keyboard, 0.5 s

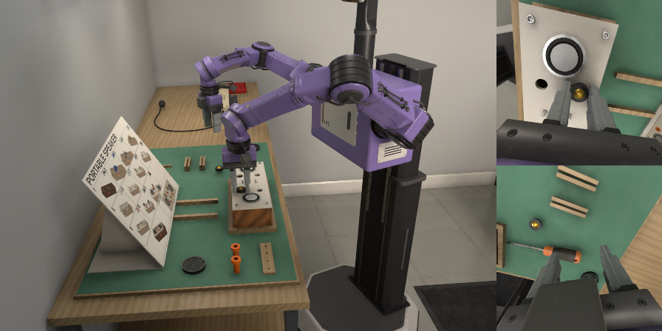R -154 579 1480, 0 100 0, -54 0 84, 61. L -47 628 1108, 0 100 0, -100 0 -6, 26. Base. Camera 732, -2 45 89, 100 4 0

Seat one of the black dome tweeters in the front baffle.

R> d3 r1 s13 L> r2 z15
